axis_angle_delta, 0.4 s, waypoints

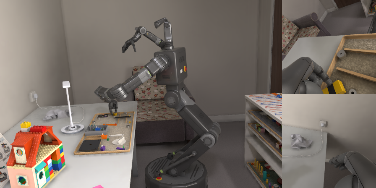R 461 -227 478, -5 41 -91, 99 12 0, 96, tips 15 -12 123, 21 106 124, 4 106 125, -13 107 122, -28 104 102. L 445 166 29, -1 0 -100, 28 96 0, 11, tips 15 -28 124, 15 -64 125, 7 -44 63, -10 -41 57, -22 -41 51. Base. Camera -648 1992 696, 41 -88 -24, -91 -40 -7

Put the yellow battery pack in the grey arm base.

right position: 0.0 0.0 0.0
left position: 0.3 0.5 0.0; rotation: 0.00 -0.02 1.00 11.9; gripper: 0.0; thumb: 0.1 -1.1 -0.3; index: 0.2 1.1 -0.3; middle: 0.0 -0.1 -0.1; ring: -0.1 -0.1 -0.1; little: 0.0 0.0 0.0
